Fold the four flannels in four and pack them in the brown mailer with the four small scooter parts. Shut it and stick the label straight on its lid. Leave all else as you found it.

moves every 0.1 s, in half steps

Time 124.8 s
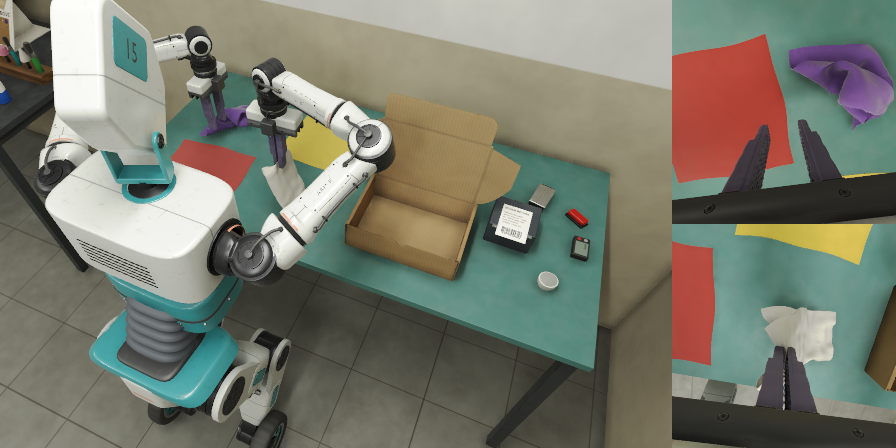C550 R464713479500600500593500464003e518651427 L410728538500600500539500592039e343664504

R518456492e503478480
R520456493
R520456494500502500500
R520458494
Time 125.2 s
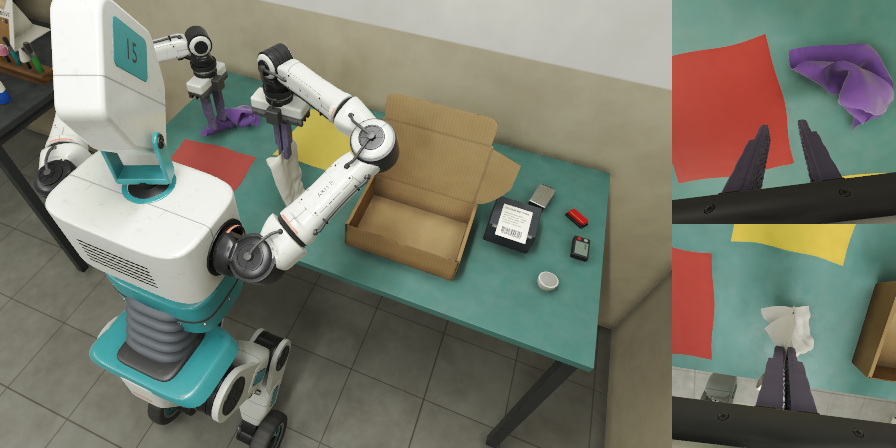C550 R468703477500600500593500463003e519648423 L410728538500600500539500592039e343664504

R520456493498504500500
R520456493
R518456494500502500500
R518460494
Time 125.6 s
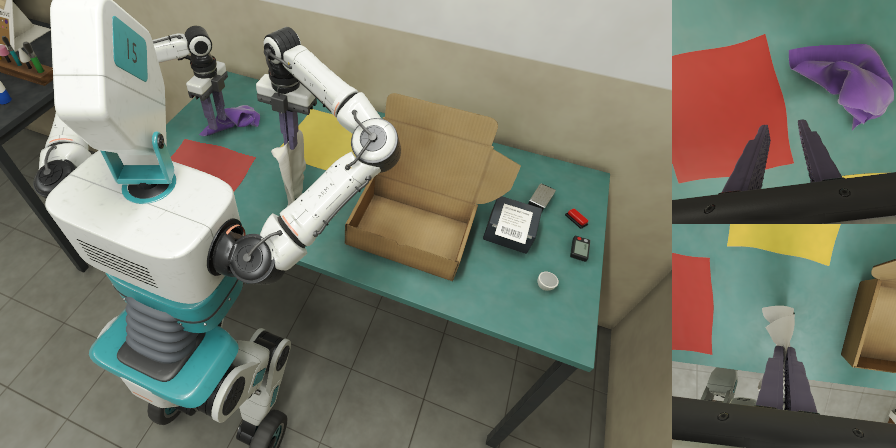C550 R472693476500600500592500461003e519645420 L410728538500600500539500592039e343664504

R512474495
hold
hold
hold
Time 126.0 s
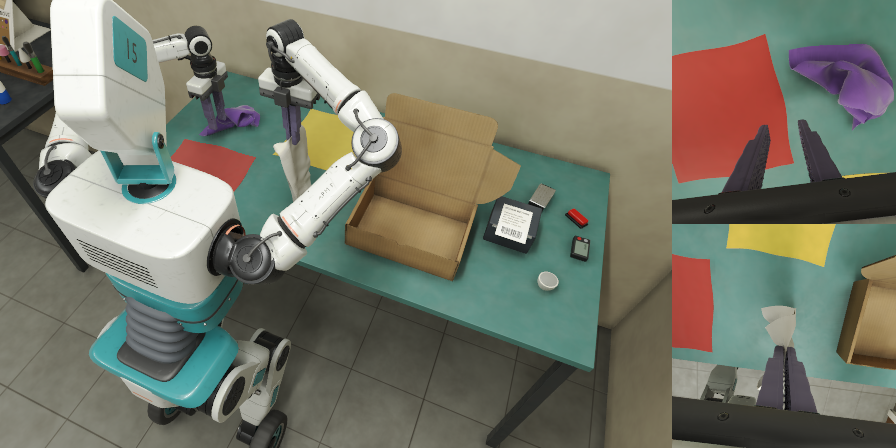C550 R474690475500600500592500461003e519644419 L410728538500600500539500592039e343664504

hold
hold
hold
hold
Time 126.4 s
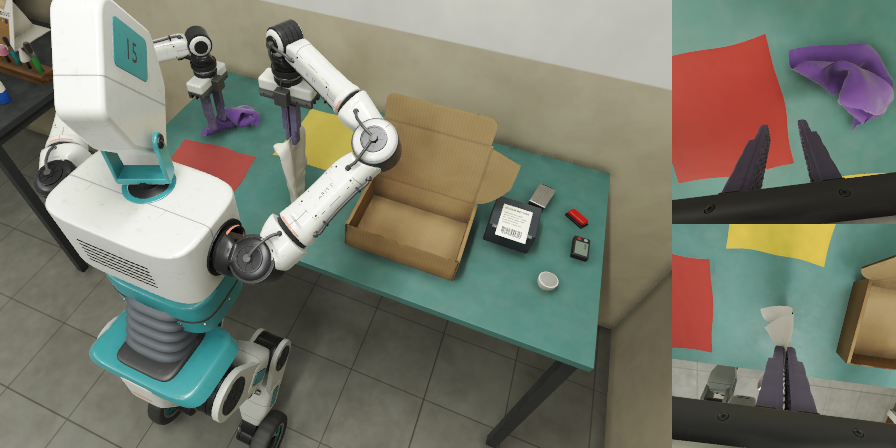C550 R474690475500600500592500461003e519644419 L410728538500600500539500592039e343664504

hold
hold
hold
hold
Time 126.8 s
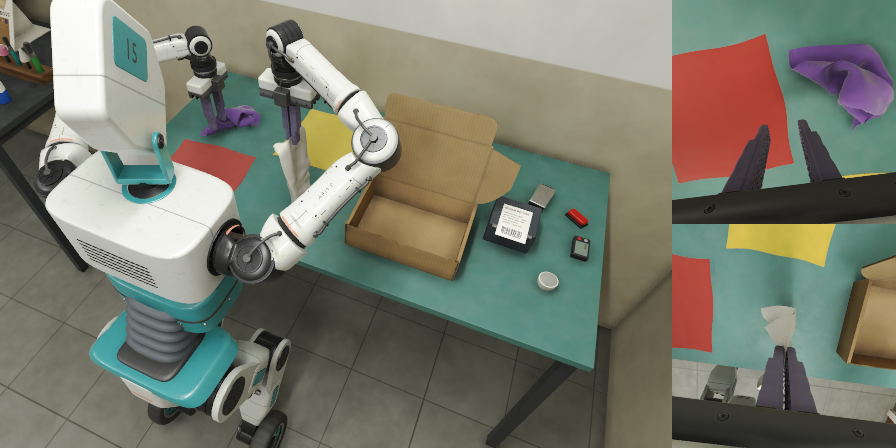C550 R474690475500600500592500461003e519644419 L410728538500600500539500592039e343664504

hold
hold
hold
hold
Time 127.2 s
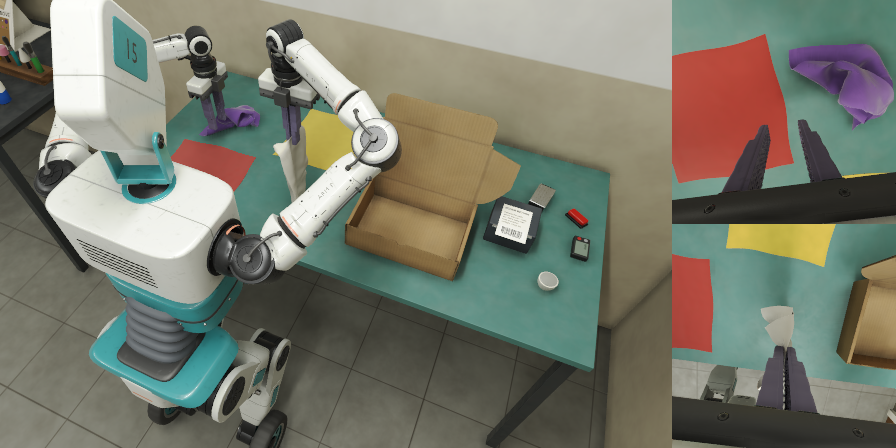C550 R474690475500600500592500461003e519644419 L410728538500600500539500592039e343664504

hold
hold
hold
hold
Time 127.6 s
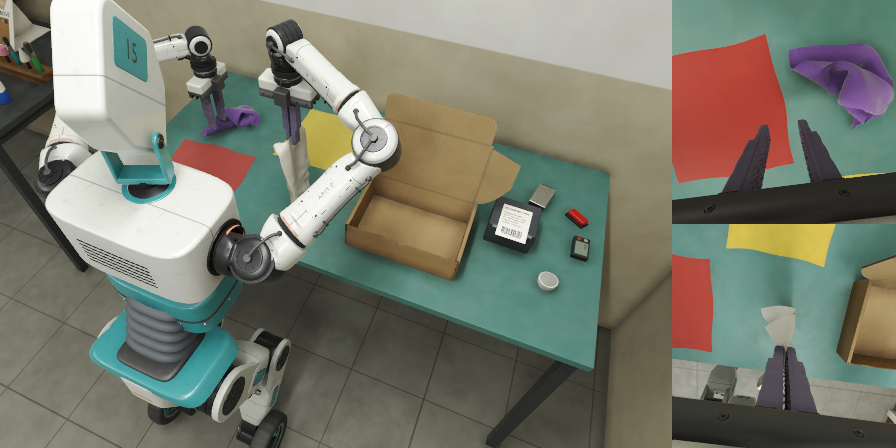C550 R474690475500600500592500461003e519644419 L410728538500600500539500592039e343664504

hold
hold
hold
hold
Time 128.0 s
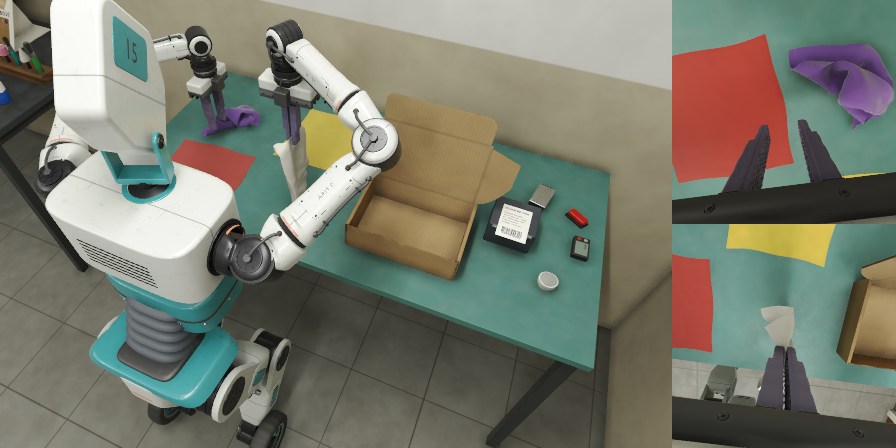C550 R474690475500600500592500461003e519644419 L410728538500600500539500592039e343664504

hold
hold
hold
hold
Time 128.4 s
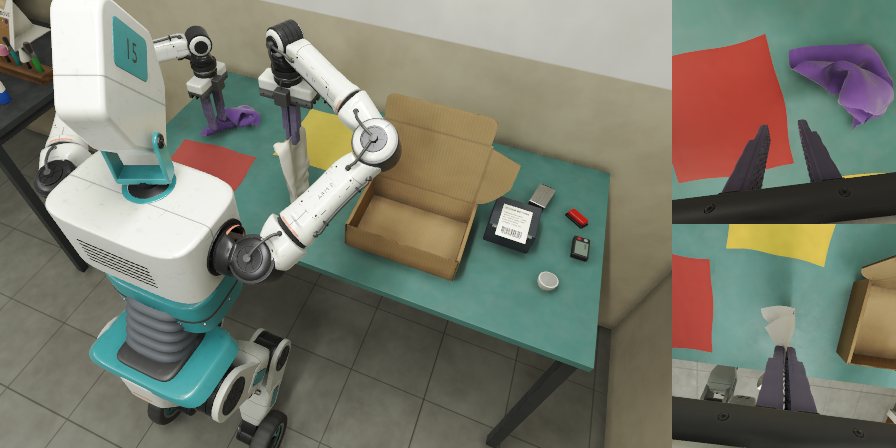C550 R474690475500600500592500461003e519644419 L410728538500600500539500592039e343664504

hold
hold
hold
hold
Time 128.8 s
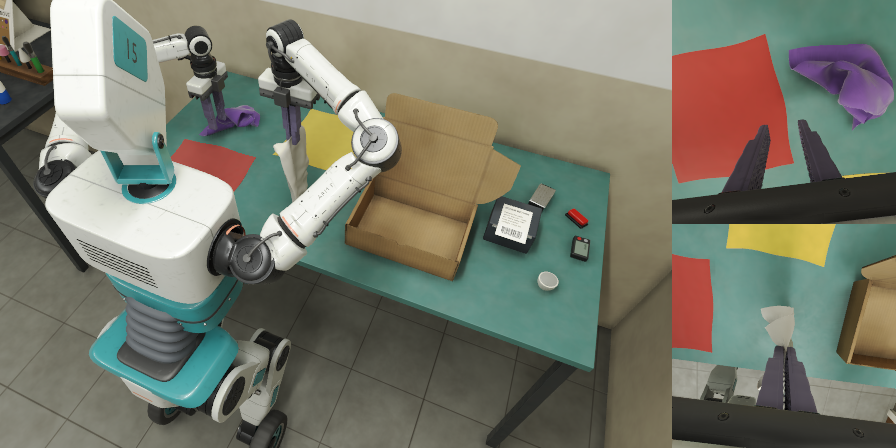C550 R474690475500600500592500461003e519644419 L410728538500600500539500592039e343664504

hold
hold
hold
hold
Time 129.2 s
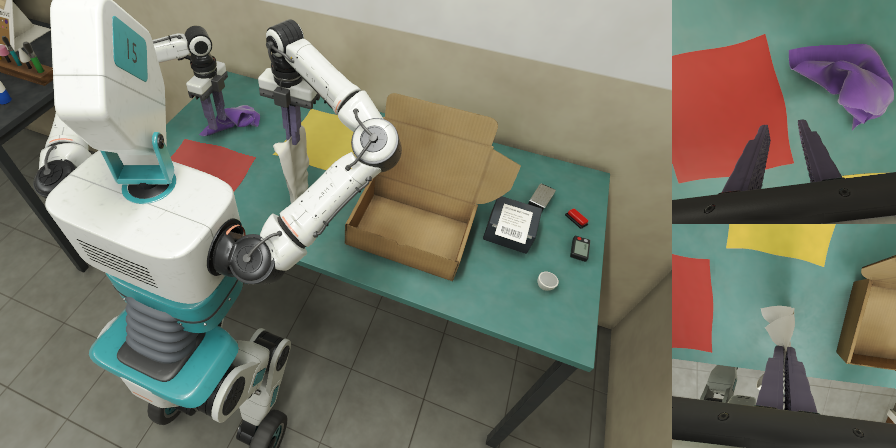C550 R474690475500600500592500461003e519644419 L410728538500600500539500592039e343664504

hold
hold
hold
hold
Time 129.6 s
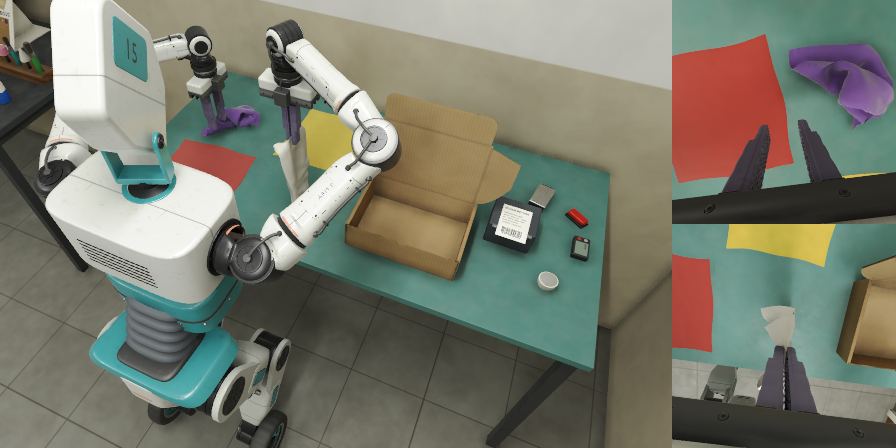C550 R474690475500600500592500461003e519644419 L410728538500600500539500592039e343664504

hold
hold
R526486504500502500500e501488488
R552472508e500476475
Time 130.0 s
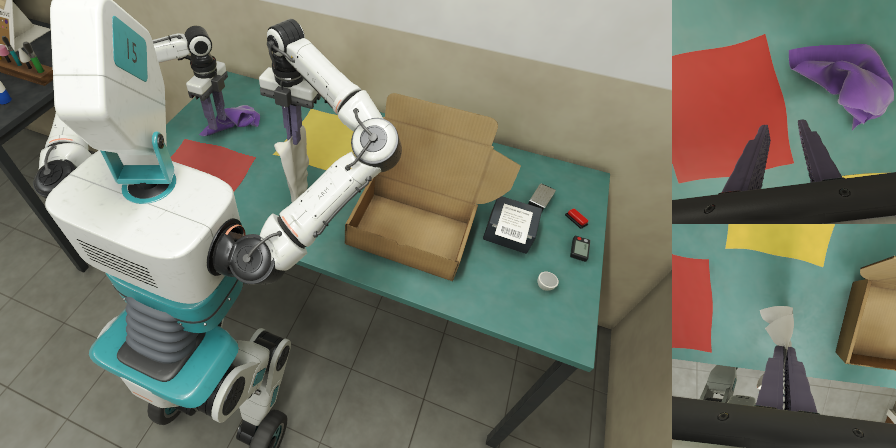C550 R476689475500600500592500460003e519643418 L410728538500600500539500592039e343664504

R560466508e500476473
R558468508e497478477
R556472505e498484481
R555474503e500486482
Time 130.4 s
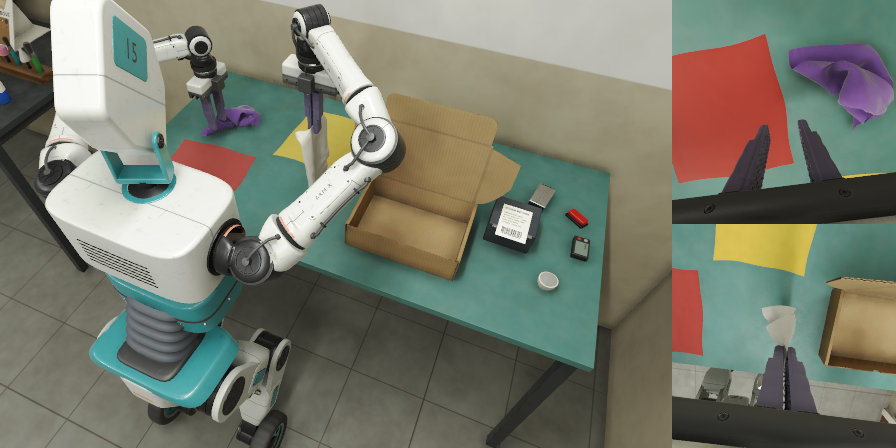C550 R488682477499600500592500460003e519639413 L410728538500600500539500592039e343664504

R553478500e500486482
R552482496e502492482
R551488494
R547492491
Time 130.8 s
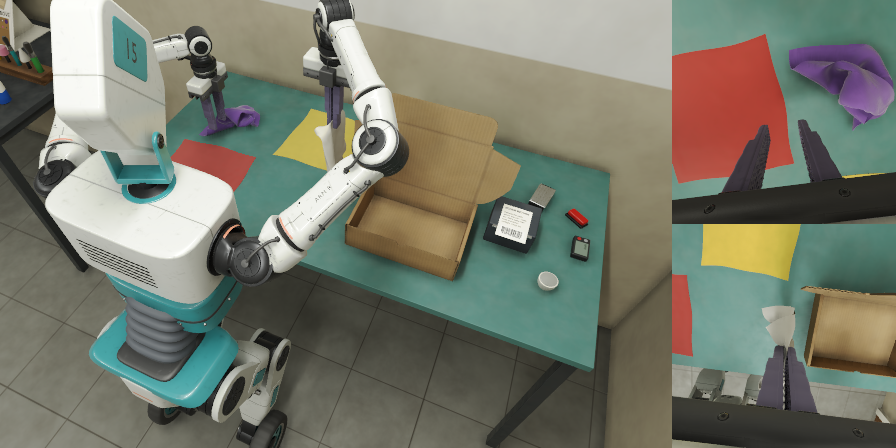C550 R500678476499600500592501460003e520637409 L410728538500600500539500592039e343664504

R546496486
R547500483
R548502481
R548502481
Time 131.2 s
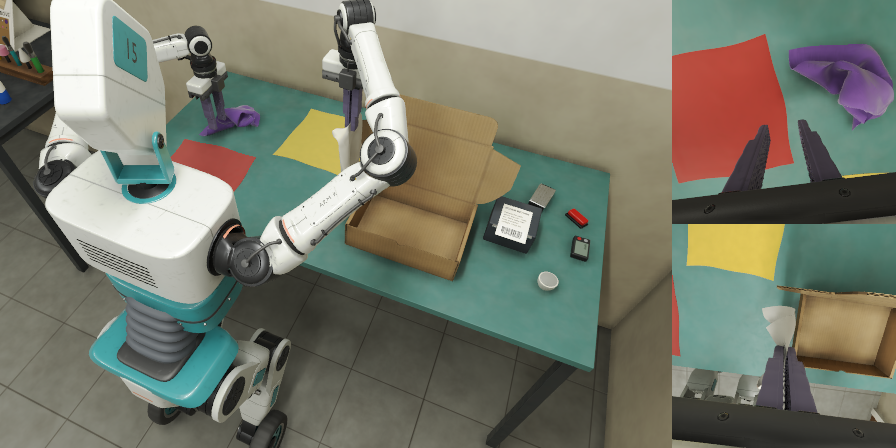C550 R510678473499600500592500460003e523640405 L410728538500600500539500592039e343664504

R546502478
R544502478e512504476
R542502481
R539502483500500498500
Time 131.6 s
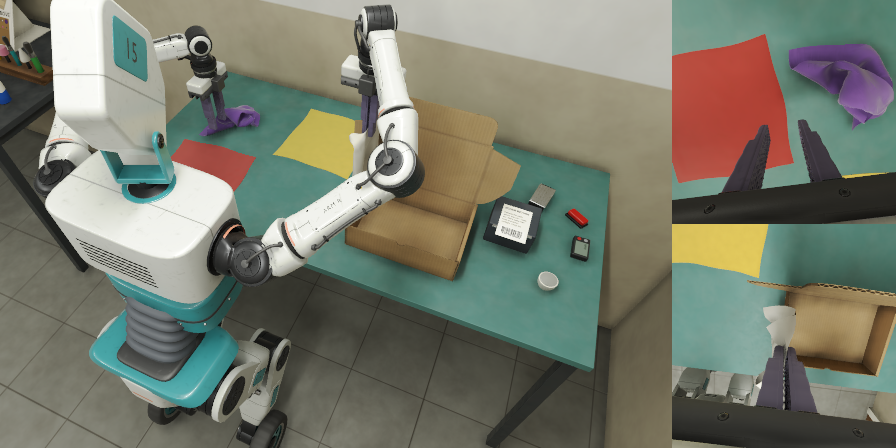C550 R520678468499600500592500460003e526642400 L410728538500600500539500592039e343664504

R535504484
R530504485
R528506488
R523510489
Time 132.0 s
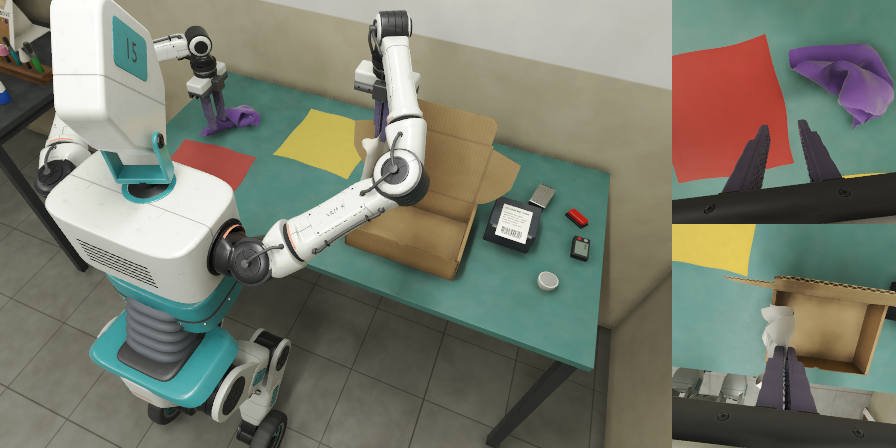C550 R527679465500600500592500460003e529644397 L410728538500600500539500592039e343664504

R521516491
R518520492
R516524494
R516526494
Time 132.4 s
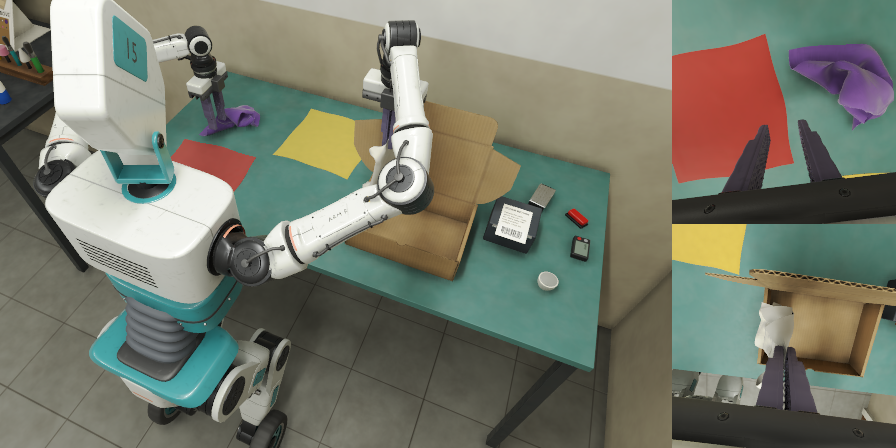C550 R531683463500600500592500460003e531647395 L410728538500600500539500592039e343664504

R516528494
R514530495
R514530493
R514528493
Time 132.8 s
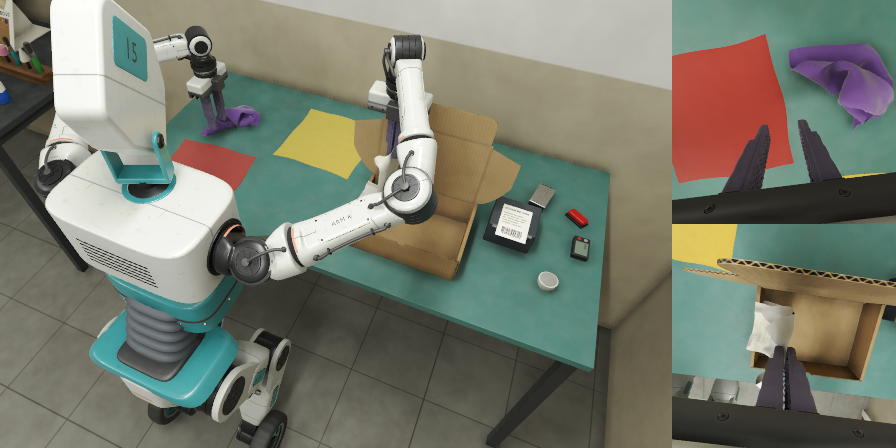C550 R534690462500600500592500460003e533650392 L410728538500600500539500592039e343664504

R514526493
R516522494
R516520494
R516518492e503504488
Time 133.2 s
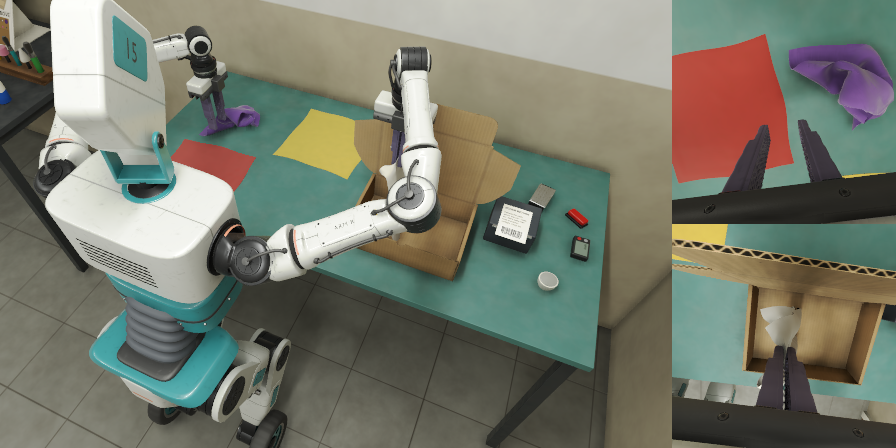C550 R538695460500600500592500460003e535653390 L410728538500600500539500592039e343664504

R518516492
R518512492
R521514491
R523514491
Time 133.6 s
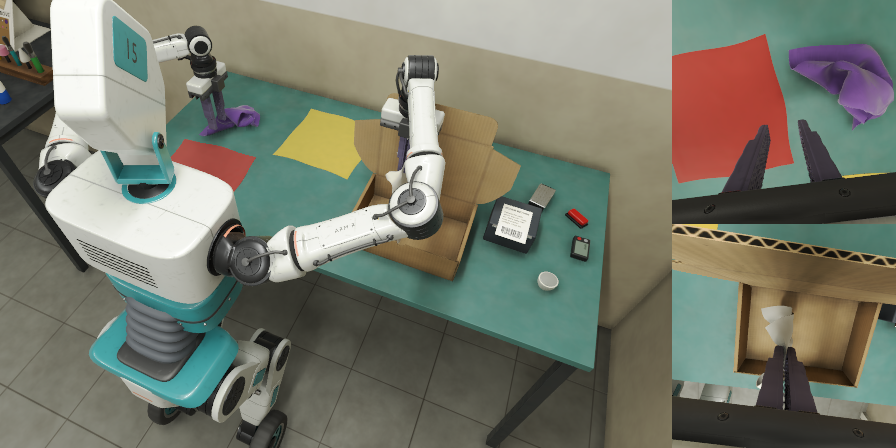C550 R542698458500600500592500460003e535655387 L410728538500600500539500592039e343664504

R525512490
R526510488
R528510488
R529512489
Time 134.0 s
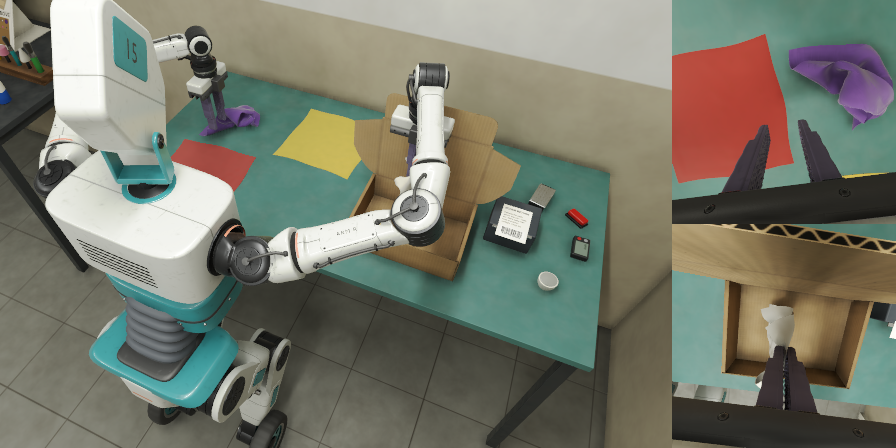C550 R548701456500600500592500460003e536657385 L410728538500600500539500592039e343664504

R530512487
R528512486
R528512488
R528514488
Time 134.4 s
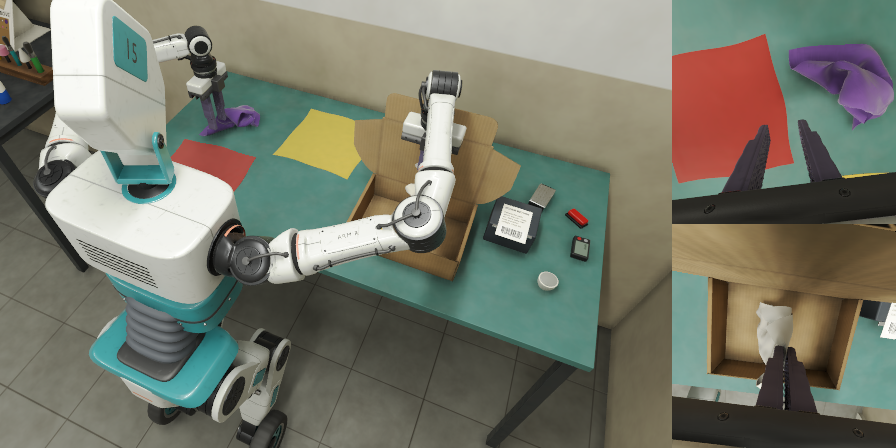C550 R554704453500600500592500460003e537659384 L410728538500600500539500592039e343664504

R528514488500504500500
R528516488500506500500
R528518488500506500500
R526518488500508500500
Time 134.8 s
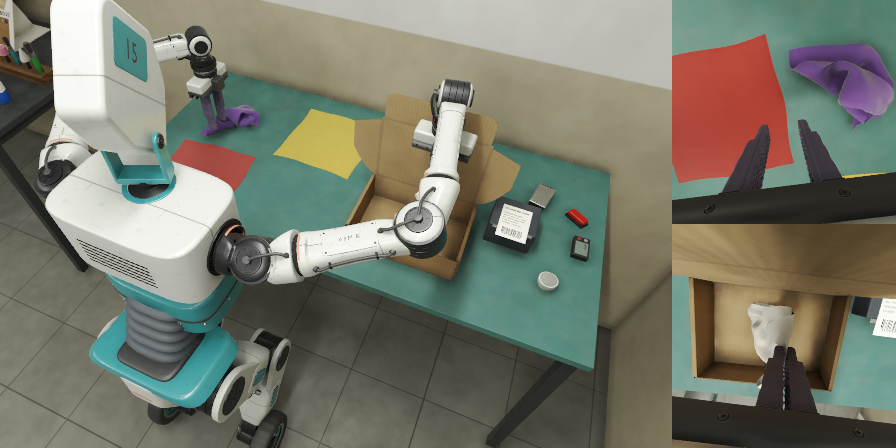C550 R560707451500600500590500457003e538661382 L410728538500600500539500592039e343664504

R526518488500508500500
R525518490500506498500
R527520490500506498500
R526520488500508500500e501502494
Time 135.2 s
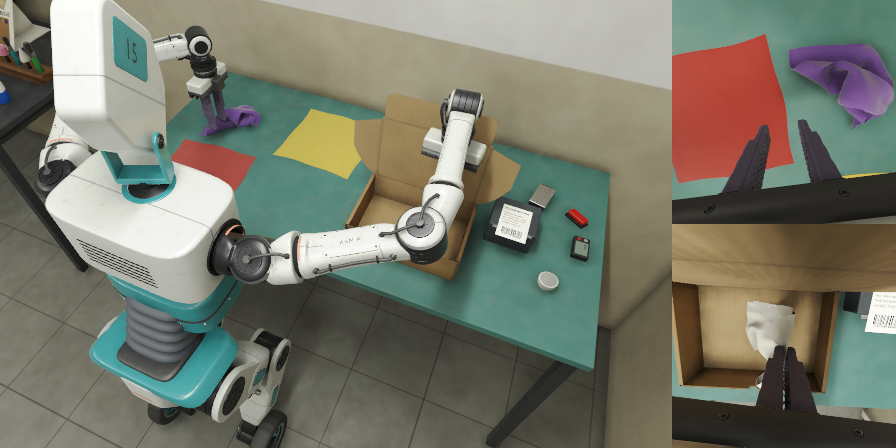C550 R566711448500600500588500452003e538663381 L410728538500600500539500592039e343664504

R526520488500508500500
R525520490500506500500
R525524490500506500500
R528524488500508500500
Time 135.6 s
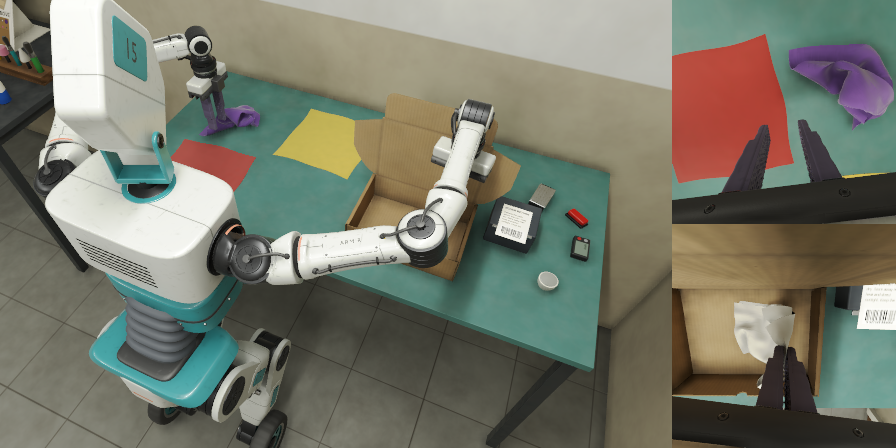C550 R571716446500600500585500447003e539664380 L410728538500600500539500592039e343664504

R528524488500508498500
R526524488500506498500
R525524490500506500500
R525526490500508500500
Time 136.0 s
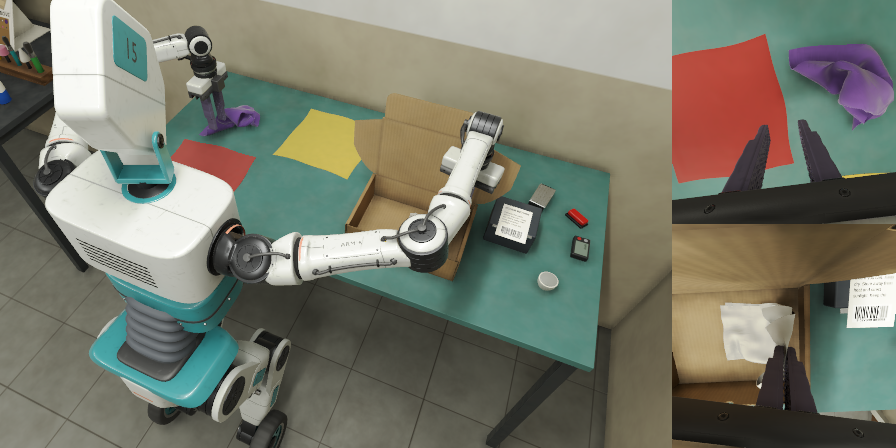C550 R577721443500600500582500443003e539666379 L410728538500600500539500592039e343664504

R523526489500508500500e504516501
R523524489500506500500e506534501
R516516494e505532503
Re500512498
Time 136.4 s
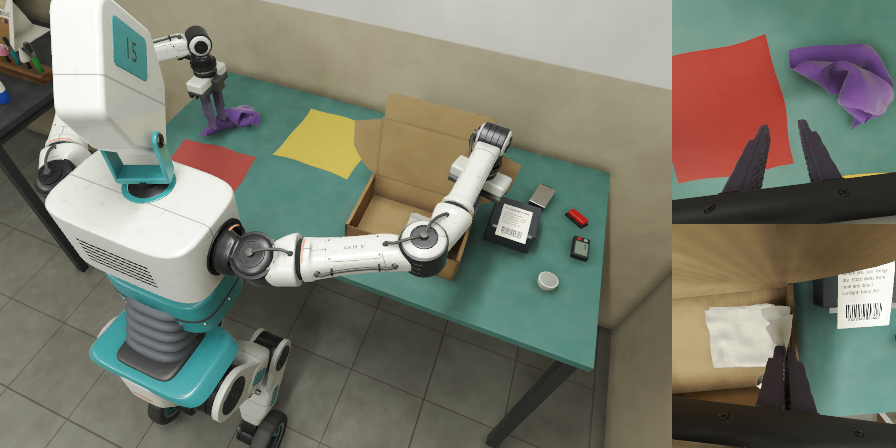C550 R582726441500600500580500439003e540672380 L410728538500600500539500592039e343664504

R500500500500502498500
hold
R500500500
hold
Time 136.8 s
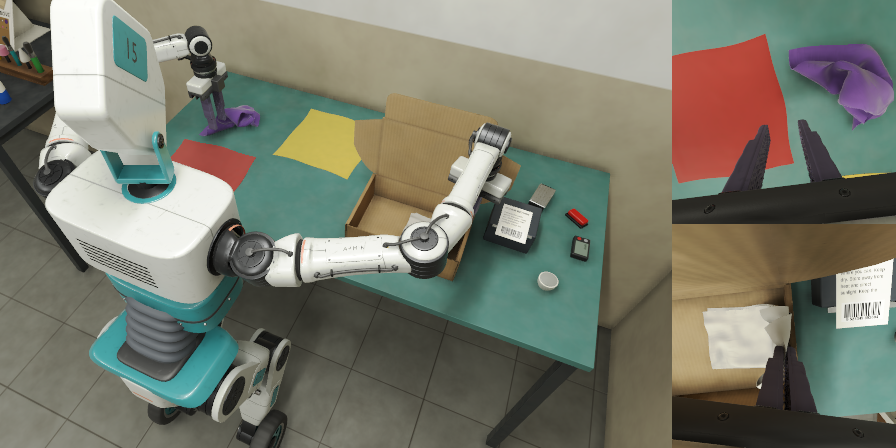C550 R582726441501600500579500439003e540672379 L410728538500600500539500592039e343664504

R498502501500498502500
R493508504
R488510505500498500500
R488510505500496500500
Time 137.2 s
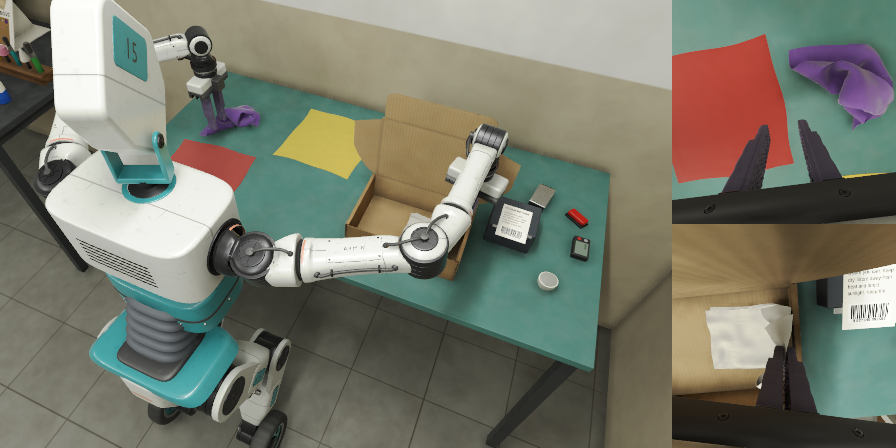C550 R580728442500600500580500440003e540672379 L410728538500600500539500592039e343664504

R486512507500496500500
R482512508500494500500
R479512509500494500500
R477514511500494500500
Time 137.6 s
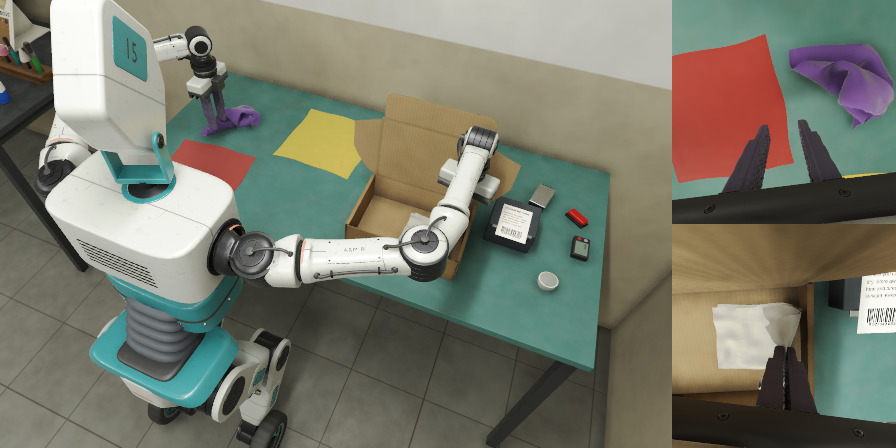C550 R576731444500600500583500444003e540673378 L410728538500600500539500592039e343664504

R475516510500492500500
R473516510500492500500
R473516510500494500500
R475516510500494502500
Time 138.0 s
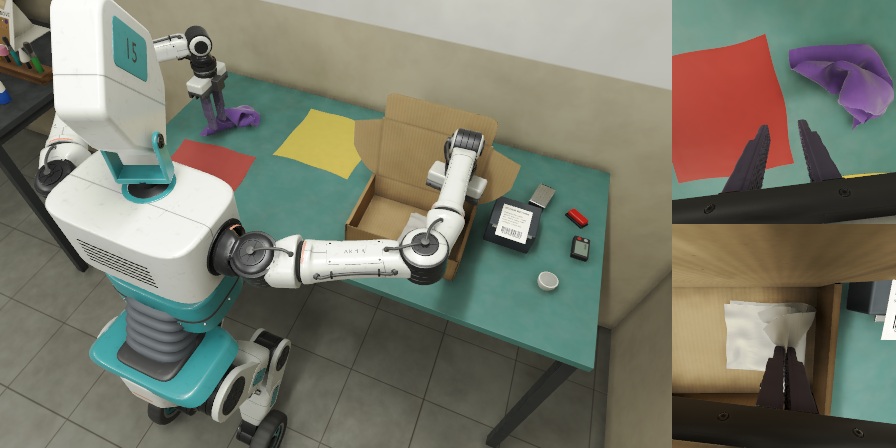C550 R570734446500600500585500448003e540674377 L410728538500600500539500592039e343664504

R477516511500494500500
R479516511500494500500
R479518509
R479518509500496500500
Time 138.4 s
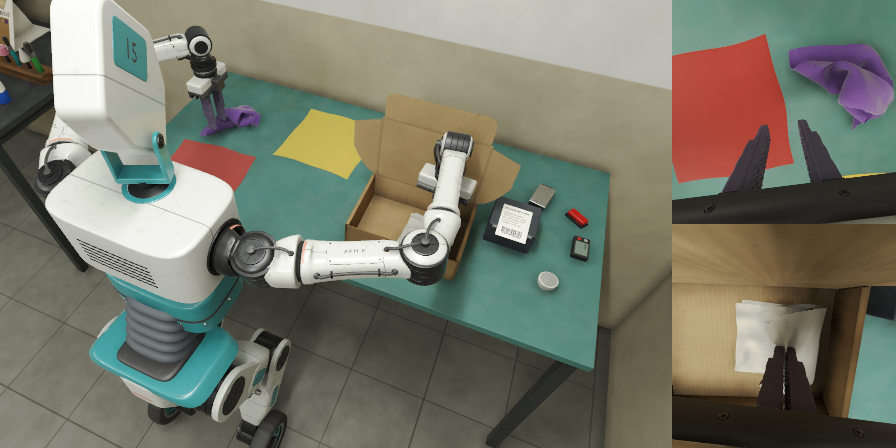C550 R565738448500600500587500451003e540675378 L410728538500600500539500592039e343664504

R479520509500494500500
R479520509
R479520509501496502500
R480520507502494500500
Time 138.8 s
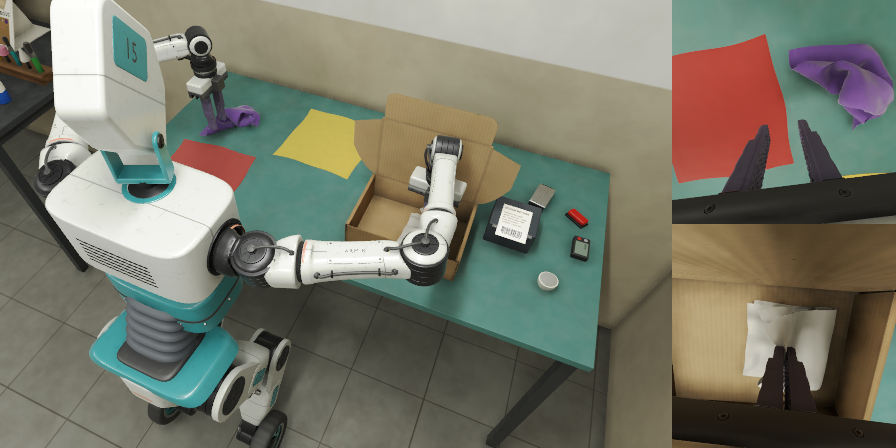C550 R561742450500600500589500455003e541676378 L410728538500600500539500592039e343664504

R480520507500494500500
R482520508500496500500
R488512505
R498504501
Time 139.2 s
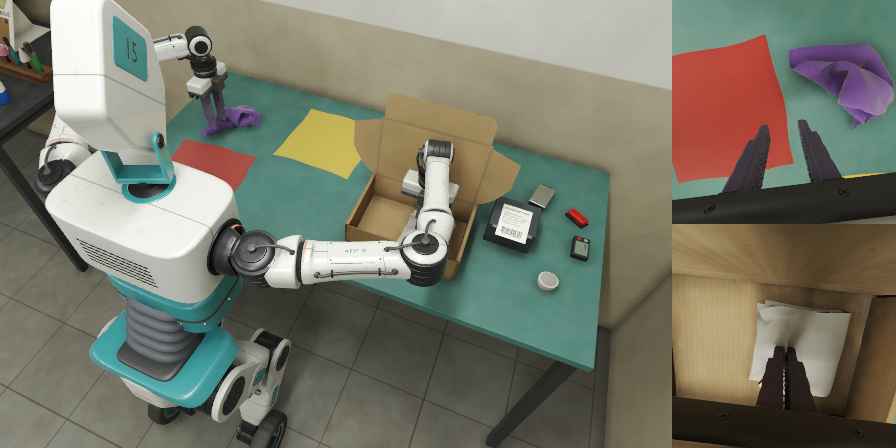C550 R558746452500600500590500457003e541677378 L410728538500600500539500592039e343664504

hold
hold
R495506503
R491512504
R491514502
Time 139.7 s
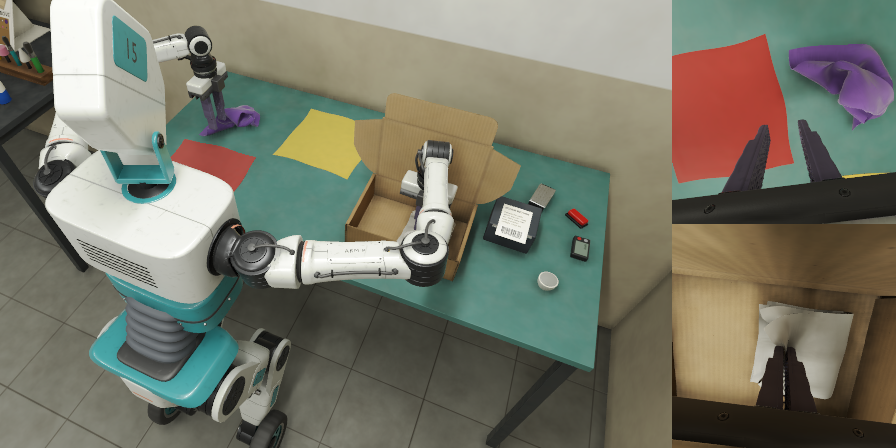C550 R557747452500600500590500457003e541677379 L410728538500600500539500592039e343664504

R496514501
R500514500
R502512500
R502510500
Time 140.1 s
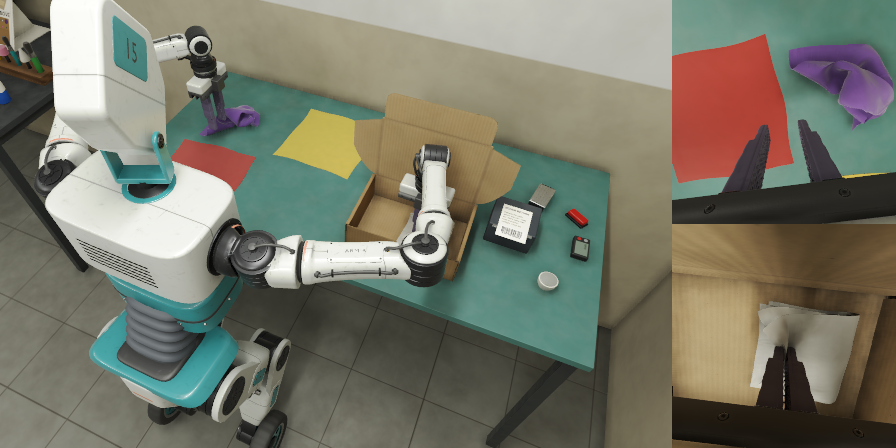C550 R556750452500600500590500457003e541678379 L410728538500600500539500592039e343664504

R500508498
R500504498
hold
hold
R500500500500500500506
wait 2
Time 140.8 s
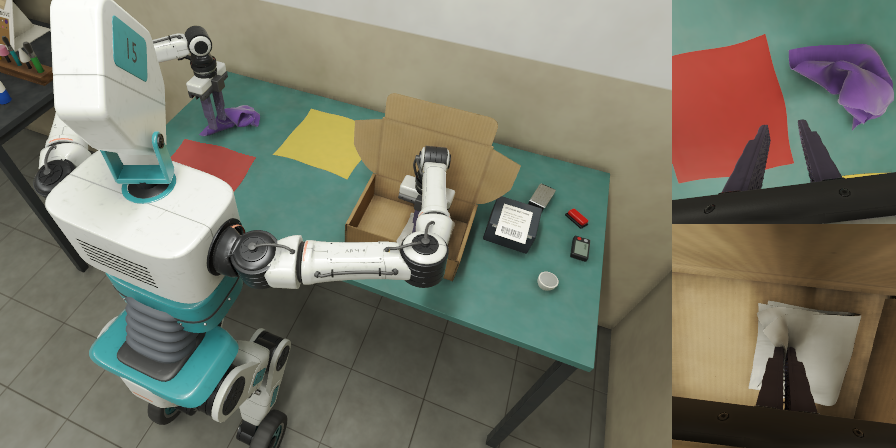C550 R556751452500600500590500457003e541678379 L410728538500600500539500592039e343664504

hold
hold
hold
R500500500500500500507
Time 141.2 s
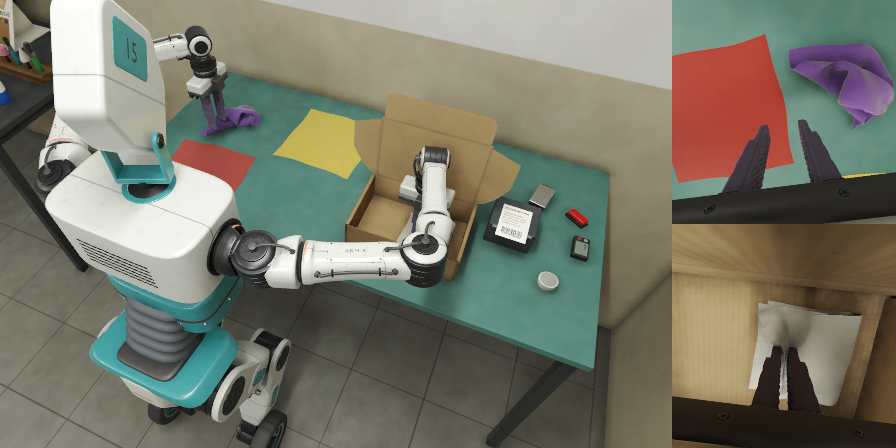C550 R556751452500600500590500457015e541678379 L410728538500600500539500592039e343664504

R498500501
R495502503500500500506
R493502502
R493500504500500500506
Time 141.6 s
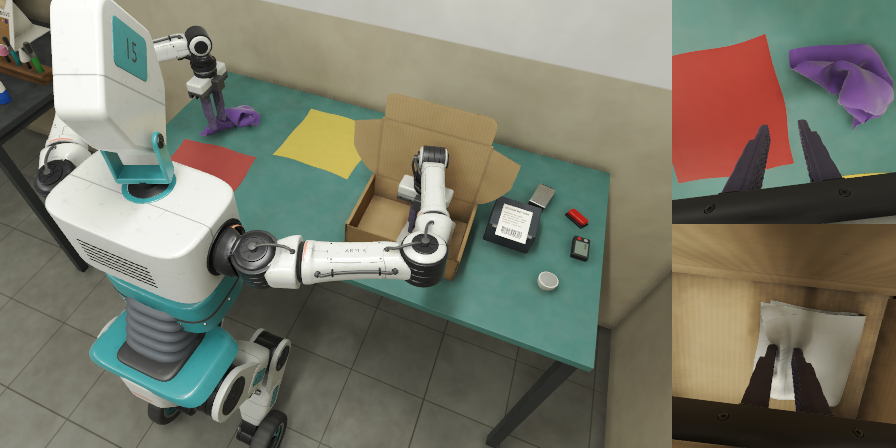C550 R555751453500600500590500457027e541678379 L410728538500600500539500592039e343664504

R491500504
R489500504500500500506
R491500504
R493502504500500500507
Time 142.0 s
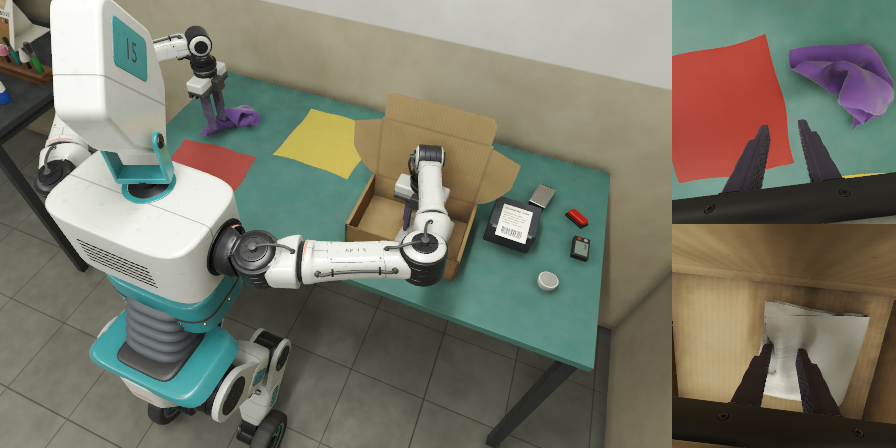C550 R554751453500600500590500457040e541678379 L410728538500600500539500592039e343664504

R495502503
R496500501
hold
R500498500
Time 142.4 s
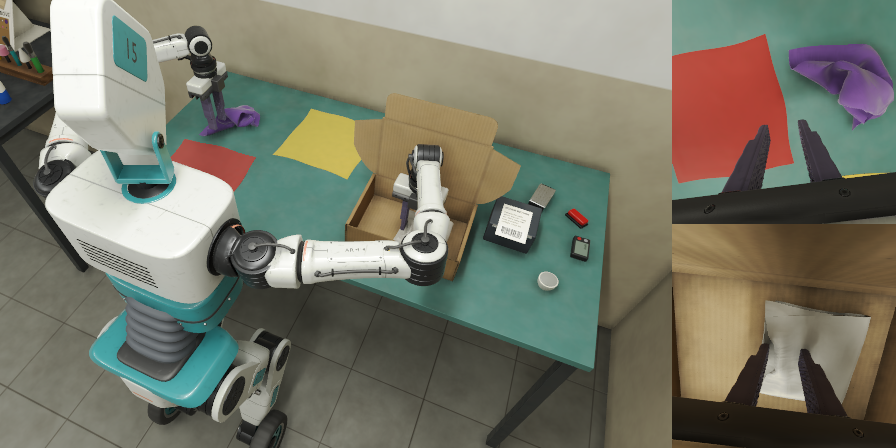C550 R553751454500600500590500457040e541678379 L410728538500600500539500592039e343664504

R500494500
R500488502
R500480502
R500470500
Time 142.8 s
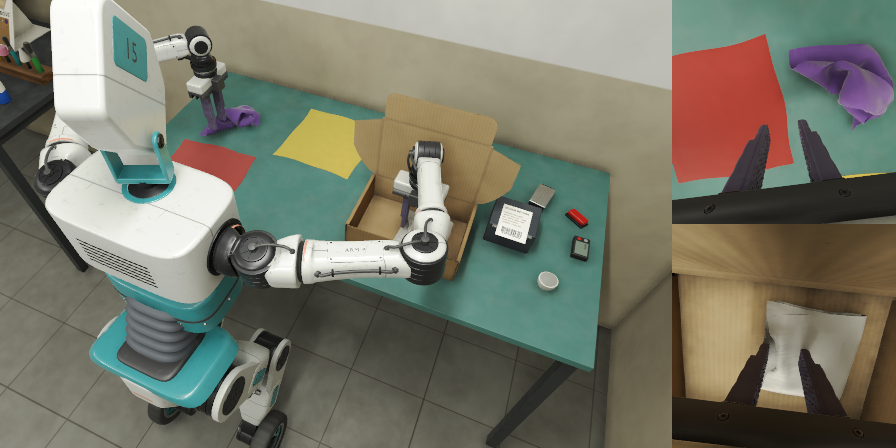C550 R553748454500600500590500457040e541678380 L410728538500600500539500592039e343664504

R498464500
R498470500e499484504
Re499486504
R500496500
